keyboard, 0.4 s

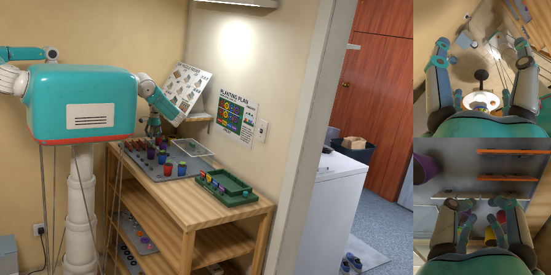R -242 774 2178, 0 100 -1, 21 1 98, 31, tips 0 -23 123, 23 0 123, 0 22 123, -23 0 123. L -745 507 1880, 0 100 0, 85 0 53, 126, tips 0 73 123, 73 0 123, 0 -73 123, -73 0 123. Base. Camera 872, 4 32 95, 99 -12 0

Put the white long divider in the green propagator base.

R> d2 f14 s1 x6 thumb 0 3 0 index -5 0 0 middle 0 -4 0 ring 5 0 0
